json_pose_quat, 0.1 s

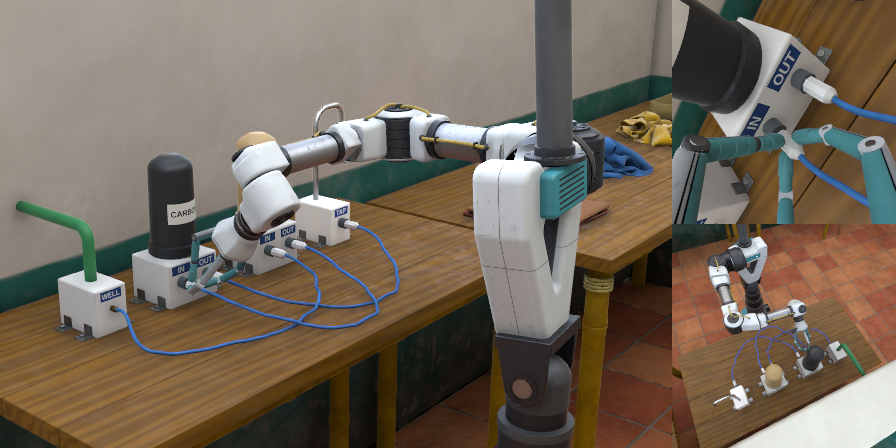R 679 37 60, 72 -9 -69, -69 8 -72, 11, tips 0 -6 195, 12 9 198, -12 9 198. Camera -509 1387 758, 51 -80 -31, -84 -54 0
{"arm": {"position": [0.679, 0.037, 0.060], "rotation": [0.258, -0.609, 0.690, -0.295], "gripper": 0.011, "thumb": [0.000, -0.006, 0.195], "index": [0.012, 0.009, 0.198], "middle": [-0.012, 0.009, 0.198]}}

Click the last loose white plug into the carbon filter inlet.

{"arm": {"position": [0.691, 0.034, 0.057], "rotation": [0.260, -0.605, 0.691, -0.299], "gripper": 0.036, "thumb": [0.000, 0.014, 0.186], "index": [-0.025, -0.015, 0.178], "middle": [0.025, -0.015, 0.178]}}
